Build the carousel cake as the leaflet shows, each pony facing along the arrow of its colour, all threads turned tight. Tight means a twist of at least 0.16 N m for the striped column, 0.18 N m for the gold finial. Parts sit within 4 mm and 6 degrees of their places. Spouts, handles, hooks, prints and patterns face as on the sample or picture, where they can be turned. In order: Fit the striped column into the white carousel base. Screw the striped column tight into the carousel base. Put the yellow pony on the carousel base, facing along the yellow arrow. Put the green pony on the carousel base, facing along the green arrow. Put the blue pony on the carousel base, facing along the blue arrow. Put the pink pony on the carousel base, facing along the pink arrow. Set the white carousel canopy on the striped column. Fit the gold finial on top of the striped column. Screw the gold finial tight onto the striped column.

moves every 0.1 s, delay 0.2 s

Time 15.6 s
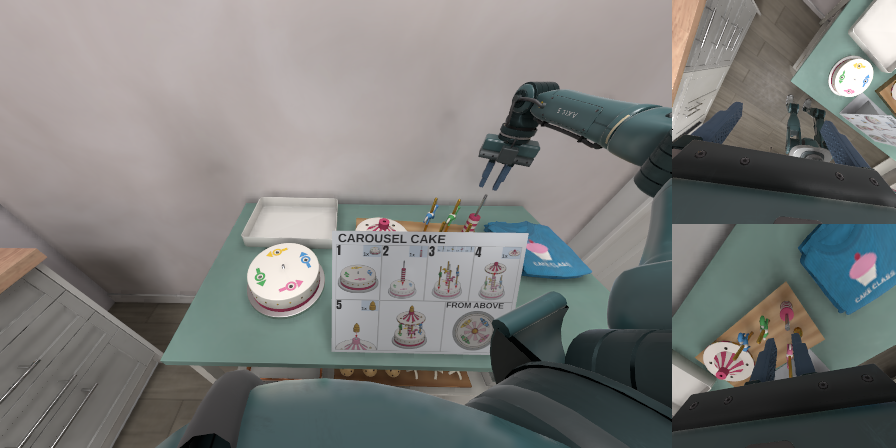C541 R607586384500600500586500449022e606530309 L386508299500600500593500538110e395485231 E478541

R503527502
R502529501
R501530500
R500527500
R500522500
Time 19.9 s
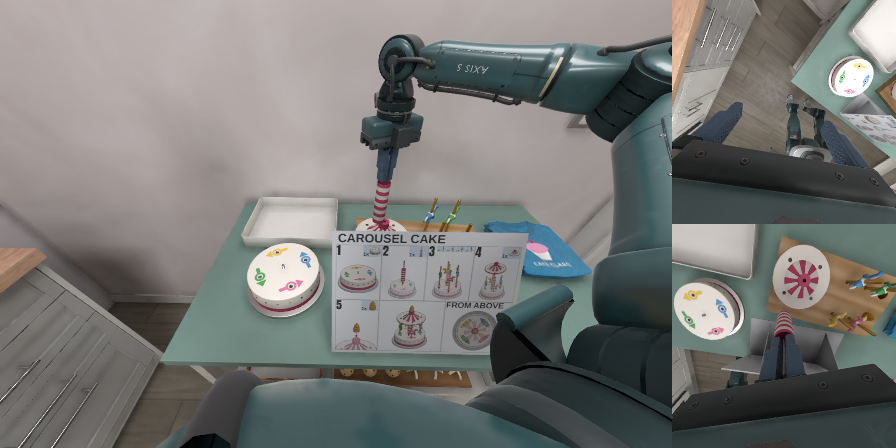C541 R521567361500600500589500545007e582514321 L386508299500600500593500538110e395485231 E478541

R444511485500482501500e458500512
R443511484500481500500e454501511
R444511485500482500500e453502508
R446512485500483500500
R449514486500483500500
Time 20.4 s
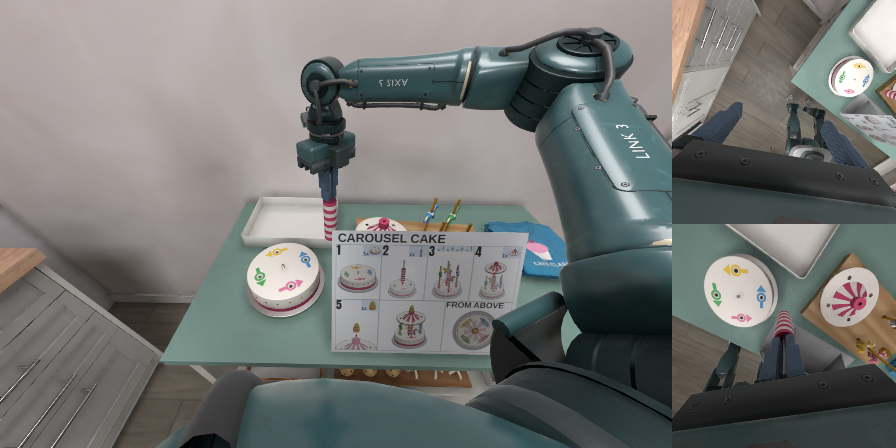C541 R490574353501600500568500573007e557514328 L386508299500600500593500538110e395485231 E478541

R454516488500485501500
R464518490500489501500
R476519493500492500500
R488516497
R497511500
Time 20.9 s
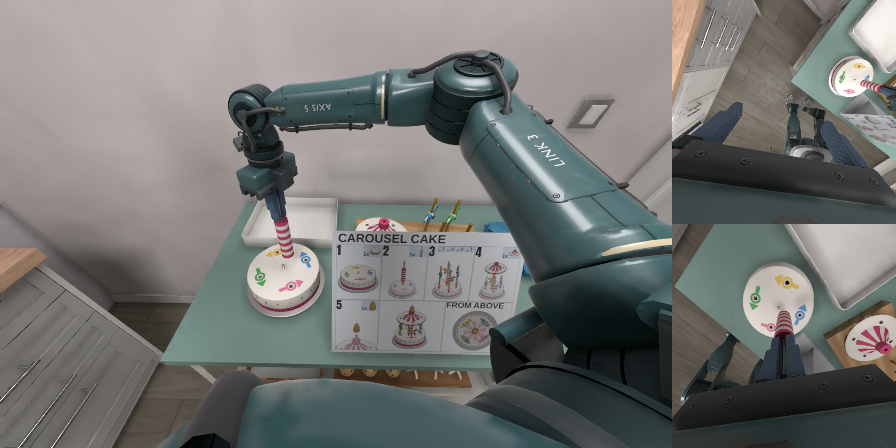C541 R466582346501600500546500589007e537520328 L386508299500600500593500538110e395485231 E478541

R501505500
R501502500
hold
hold
R500501501
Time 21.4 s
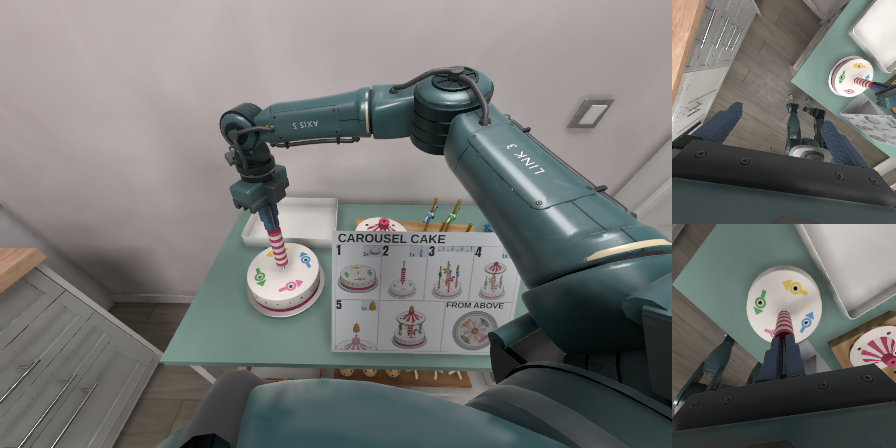C541 R464587346501600500545500589007e536522329 L386508299500600500593500538110e395485231 E478541

R500504501500499501500
R500506501
R501506501
R500505500
R500503500
R500502500
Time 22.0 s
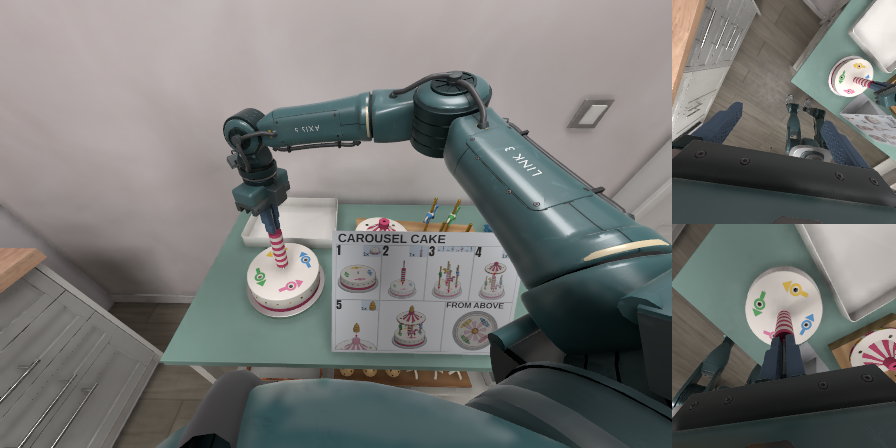C541 R464589346500600500544500590007e536523329 L386508299500600500593500538110e395485231 E478541

hold
hold
hold
R500502500
R500505500
hold
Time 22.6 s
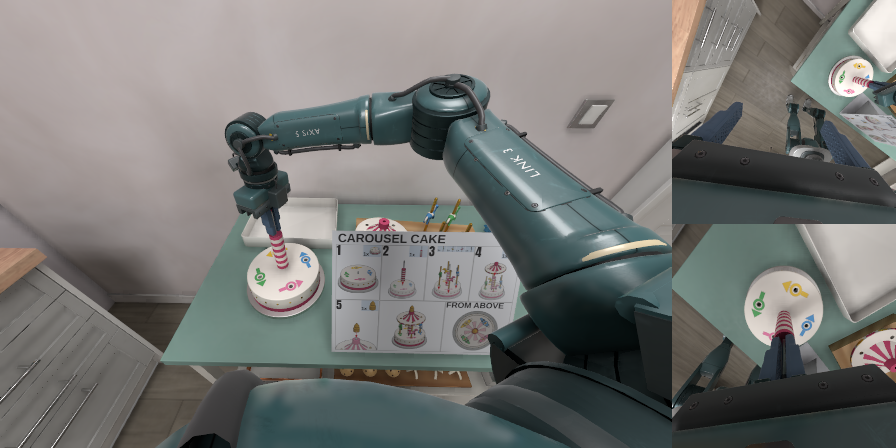C541 R464590346500600500544500590007e536524329 L386508299500600500593500538110e395485231 E478541

R500501500
hold
hold
R500501500e499497499
R500502500
hold
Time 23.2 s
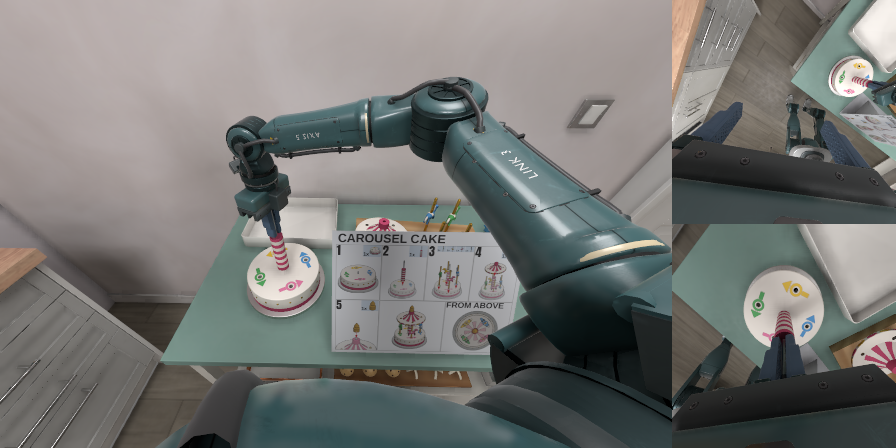C541 R464592346500600499544501590007e536524329 L386508299500600500593500538110e395485231 E478541

hold
hold
R500501500
R500502500
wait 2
R500501500500523500500
R500501500500546500500
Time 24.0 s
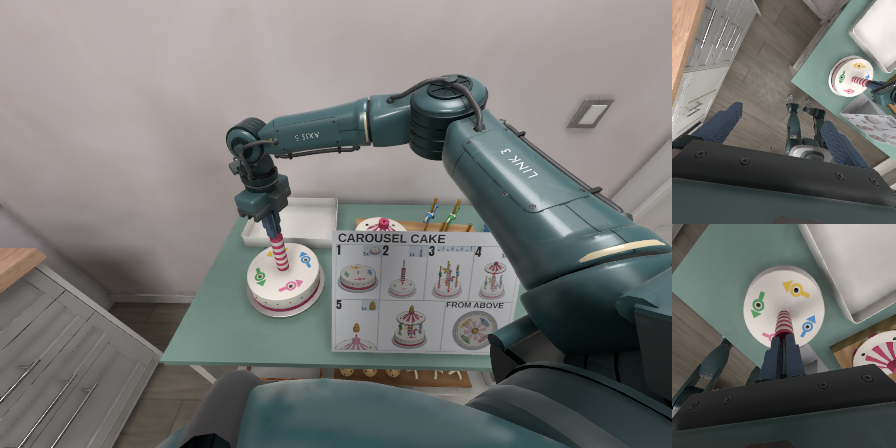C541 R464592346500600500544500590007e536524329 L386508299500600500593500538110e395485232 E478541

R500500500500555500500
R500500500500555500500e498490497
R500500500500554499500
R499500500501554499500
R499500499501555499500
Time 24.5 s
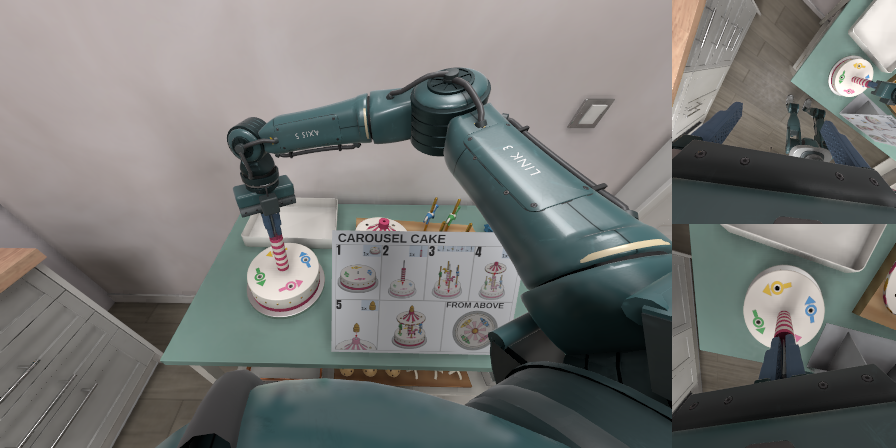C541 R464592346500600499597501526007e535520328 L386508299500600500593500538110e395485231 E478541

R499500500501555499500
R498500500500555499500e494491496
R498500500500555499500
R498501500500555499500
R498501500500554498500
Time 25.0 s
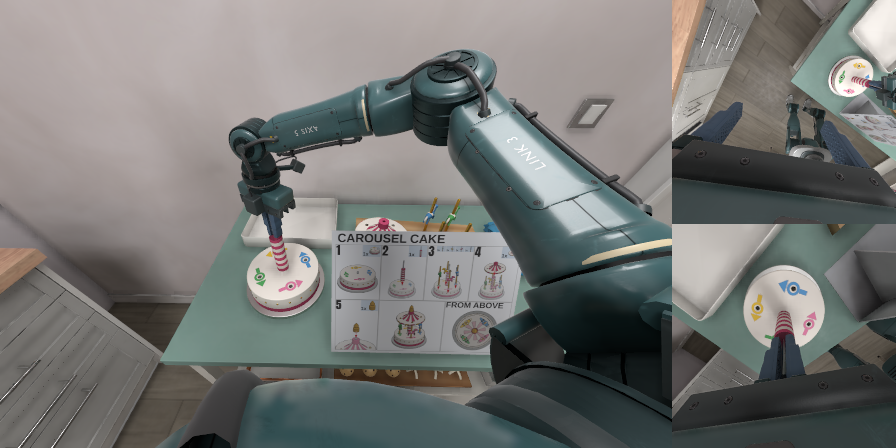C541 R464593346499600499572500430007e534516327 L386508299500600500593500538110e394485231 E478541

R497501501500554498500e490490493
R497501501500555499500
R498501501500555499500
R498501501500555499500e495498498
R498501502500555499500
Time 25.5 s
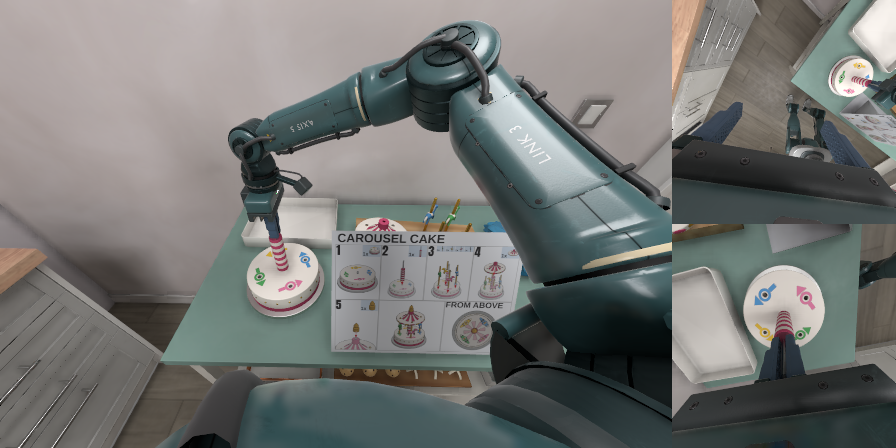C541 R464593346499600500477500403007e531511324 L386508299500600501593500538110e395485232 E478541

R498501502500555499500e497502500
R498501502500555499500
R499501503499555499500e499504501
R499501503499555499500
R499501503500555499500e499503501
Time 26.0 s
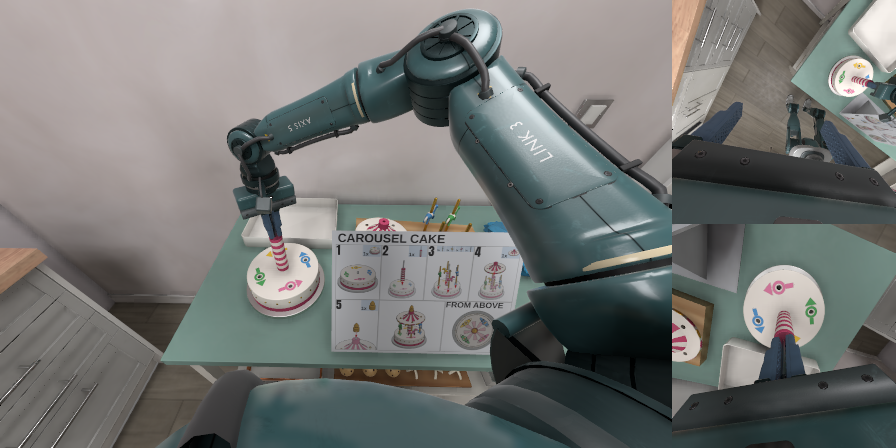C541 R464592346499600500405499470007e531510324 L386508299500600501593500538110e395485232 E478541

R500501503500555499500
R500501503499555500500e500503502
R500501503499555500500e500502501
R500501503499555500500e501504502
R501501503499555500500
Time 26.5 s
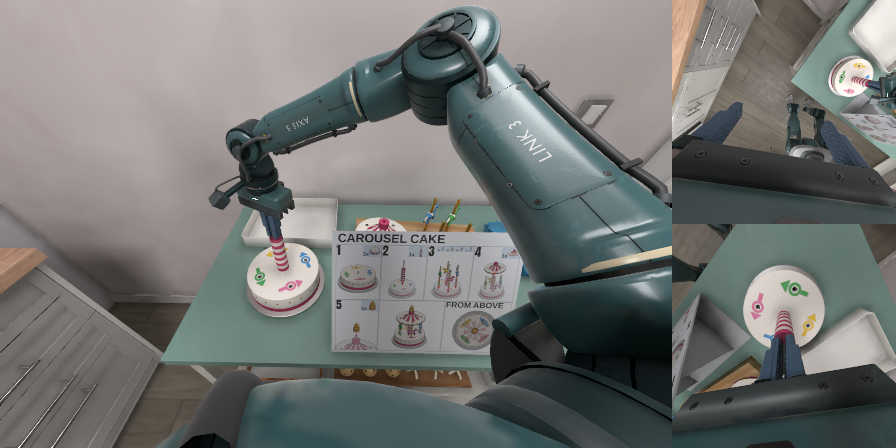C541 R464593346500600500425500566007e530510323 L386508299500600501593500538110e395485232 E478541

R501500503499551500500
R501500502499533500500
hold
hold
hold
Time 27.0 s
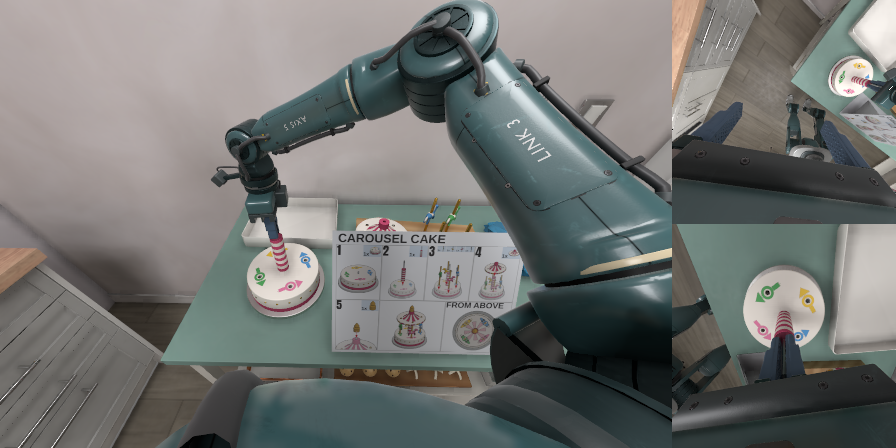C541 R464593346500600500496500600007e529508322 L386508299500600500593500538110e395485231 E478541

R502501502499500500512
hold
hold
hold
R499499499500487500500
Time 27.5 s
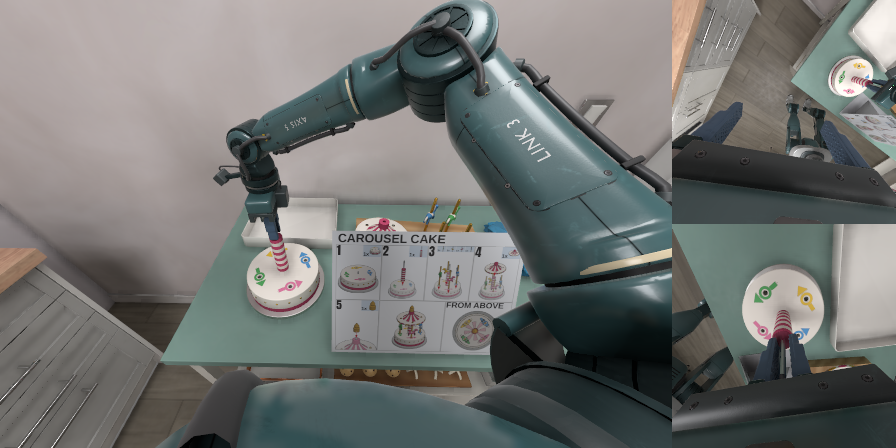C541 R464593346500600499496501600019e529509322 L386508299500600500593500538110e395485231 E478541

R499499500500466500500
R500499500500451500500
R500500500500446501500
R500500499499445501500
R500500500499445500500
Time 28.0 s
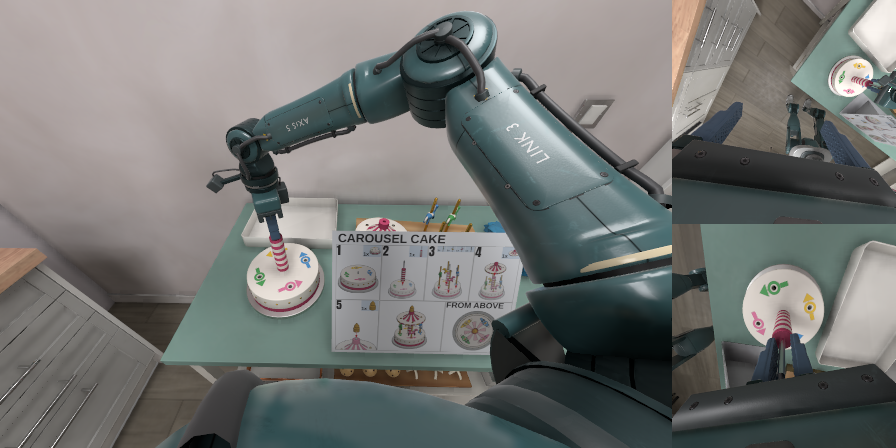C541 R464593346500600500445500584019e532512324 L386508299500600500593500538110e395485231 E478541

R500500500500446500500
R500500500500446501500
R500500500500446501500
R500500500500446500500
R500500500500446500500e501505502
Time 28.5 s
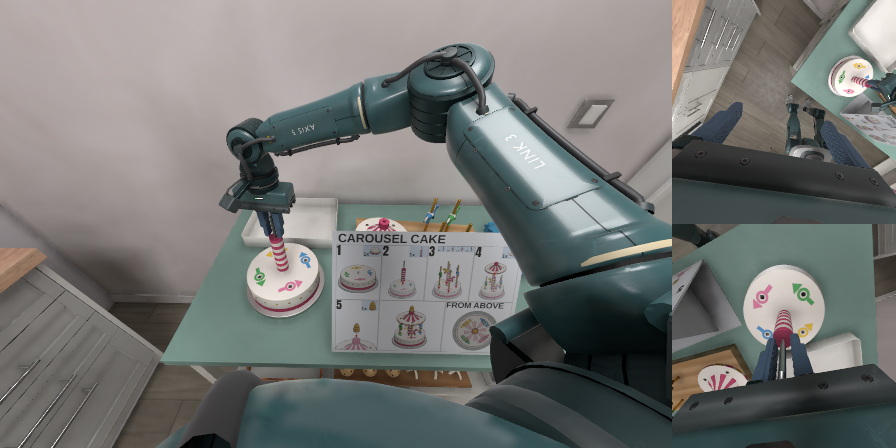C541 R464593346500600499400500497019e534518327 L386508299500600500593500538110e395485231 E478541

R500500500500445500500
R500500499499445500500
R500500500499445500500
R500500500500446501500
R500501500500446501500
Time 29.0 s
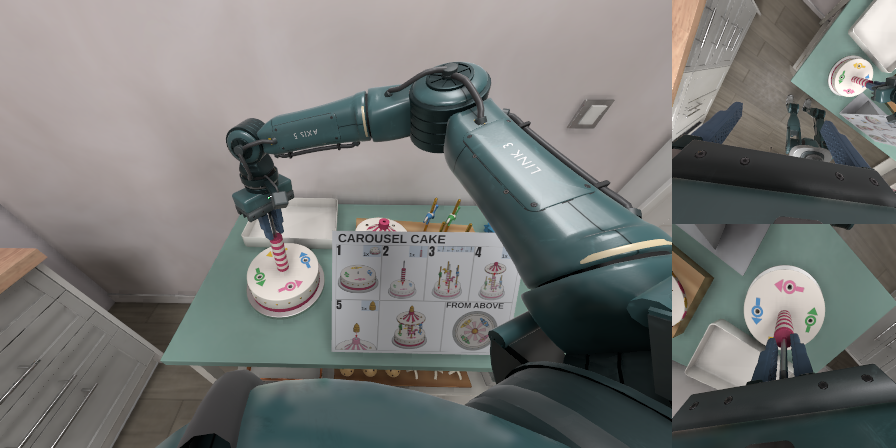C541 R464593346500600499451499413019e535522329 L386508299500600500593500538110e395485231 E478541

R500500500500446500500
R500500500499445500500e500504501
R499500500499446500500
R499500500500446500500
R500500499500445501500
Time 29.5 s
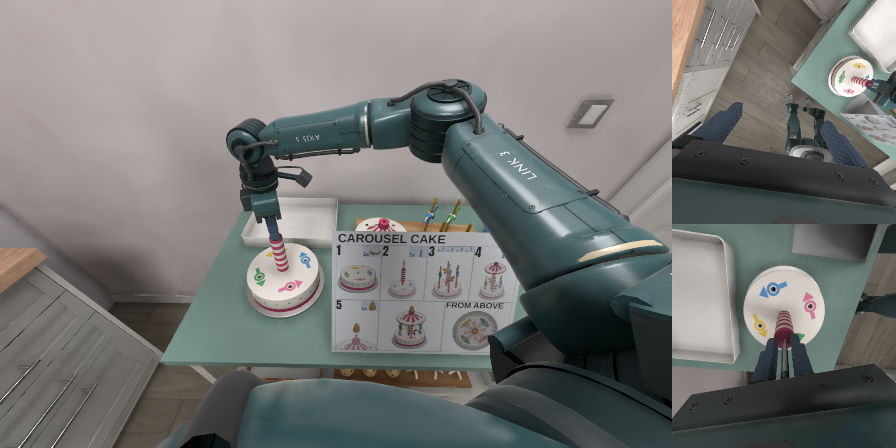C541 R464593346500600499549499413019e536525330 L386508299500600500593500538110e395485231 E478541

R501500500499445501500
R500500500499446500500
R499500500500446500500e499502500
R499500500500445500500
R500500500500446500500
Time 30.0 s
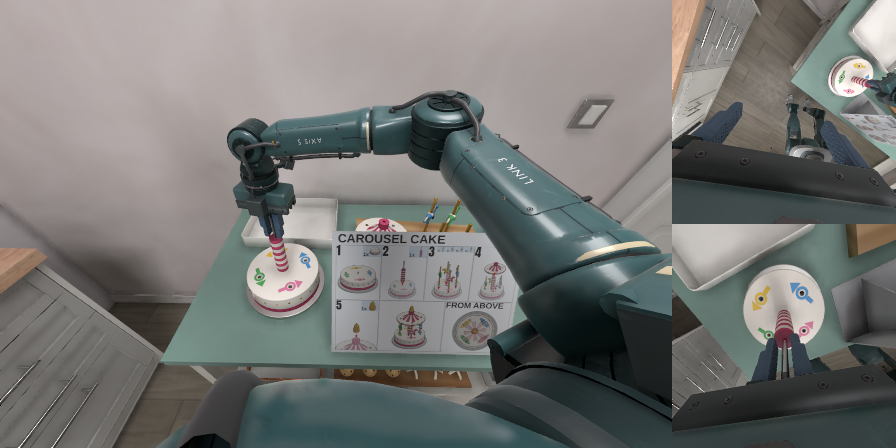C541 R464593346500600499600500497019e537528330 L386508299500600500593500538110e395485231 E478541

R500501500500446500500
R500500500500446500500
R500500499499457500487
R500500500499479500500
hold
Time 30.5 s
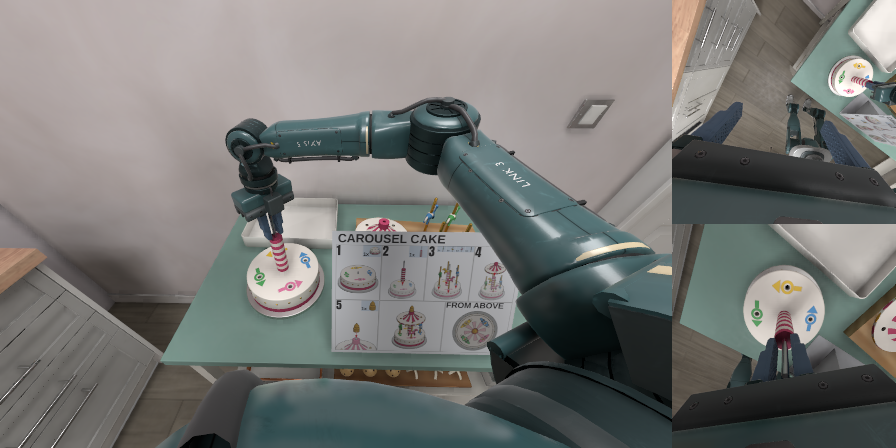C541 R464593346500600500556500583019e537531331 L386508299500600500593500538110e395485231 E478541

R500500500
hold
hold
R500500500500513500500
R500500500500535500500e500494499
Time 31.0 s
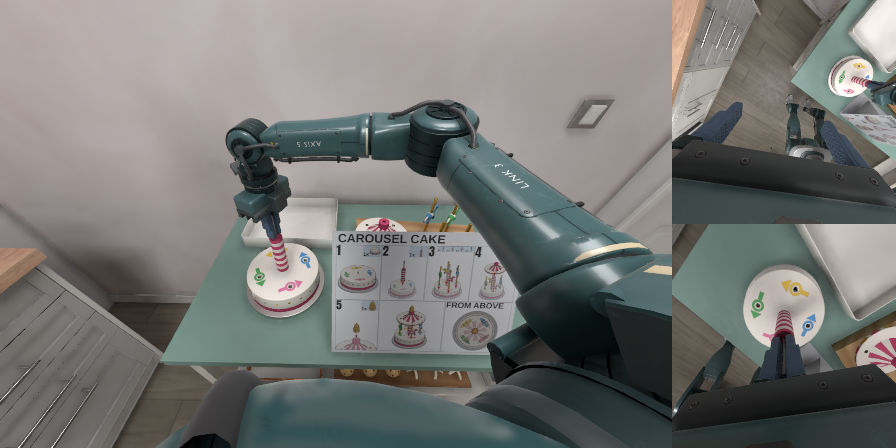C541 R464593346500600499548500588007e537531331 L386508299500600500593500538110e395485231 E478541

R500500500501550500500
R500500499501555500500
R500501499501556500500
R499502499501555499500
R499504499501556499500
